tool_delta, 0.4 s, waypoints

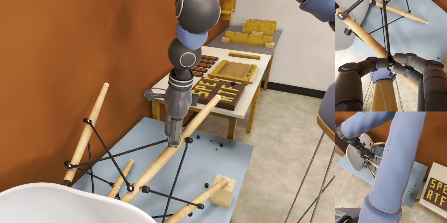R 14 455 613, -9 99 11, 5 -11 99, 9, tips 0 -16 159, 15 14 160, -15 15 161. Base. Camera 889, 0 51 86, 100 0 0

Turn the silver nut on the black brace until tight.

R497496498510509411500t500500500i500500500m500500500 B500500500
